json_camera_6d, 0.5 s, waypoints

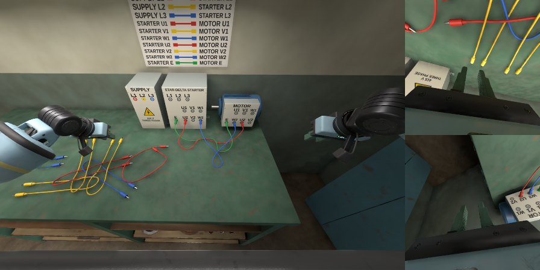R 382 10 464, 10 26 96, -97 -17 15, 26. L -415 9 594, -3 24 97, -100 7 -4, 26. Base. Head 0 46. Camera 1346, 0 -70 -72
{"right": {"position": [0.382, 0.010, 0.464], "rotation": [-0.206, 0.949, -0.240, -0.973, -0.173, 0.151], "gripper": 0.026}, "left": {"position": [-0.415, 0.009, 0.594], "rotation": [0.074, 0.968, -0.240, -0.997, 0.066, -0.044], "gripper": 0.026}, "base": [0.000, 0.000, 0.000], "head": [-0.001, 0.801]}

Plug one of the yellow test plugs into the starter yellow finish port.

{"right": {"position": [0.383, 0.010, 0.464], "rotation": [-0.206, 0.949, -0.240, -0.973, -0.173, 0.151], "gripper": 0.026}, "left": {"position": [-0.424, 0.018, 0.652], "rotation": [0.074, 0.968, -0.240, -0.997, 0.065, -0.044], "gripper": 0.026}, "base": [0.000, 0.000, 0.000], "head": [0.000, 0.801]}
